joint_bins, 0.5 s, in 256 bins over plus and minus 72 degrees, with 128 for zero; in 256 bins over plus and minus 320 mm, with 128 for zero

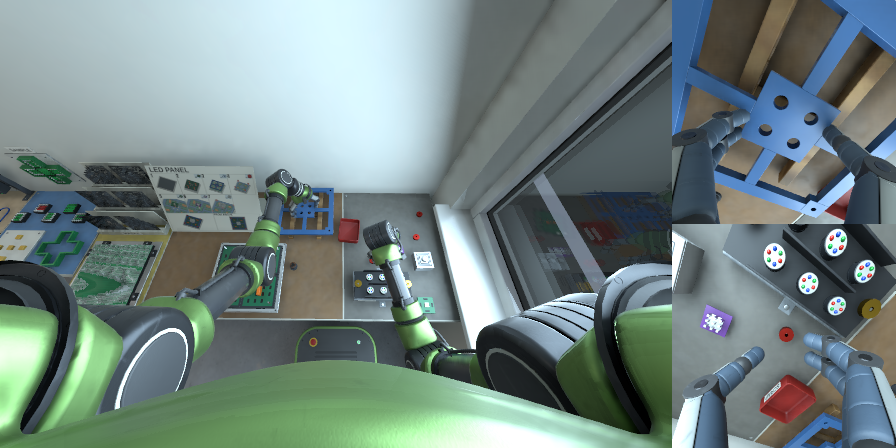R joints -17 -8 113 -34 -89 -115, 430 -169 955, -3 4 -100, -62 78 5, 43, tips 0 -30 145, 12 29 147, -12 30 147. L joints -2 29 57 38 -70 107, 660 140 906, 0 0 -100, 40 -92 0, 82, tips 0 51 145, 12 -43 146, -12 -53 147. Torso joints 767. Base. Head 0 60. Camera 102 0 1755, 50 0 -87, 0 -100 0

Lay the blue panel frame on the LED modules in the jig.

128 128 128 128 128 128 87 128 128 128 128 128 128 128 128 128 128 121 145 126 120 135 135 128 128 128 128 128 128 128 128 128 128 128 128 128 128 128
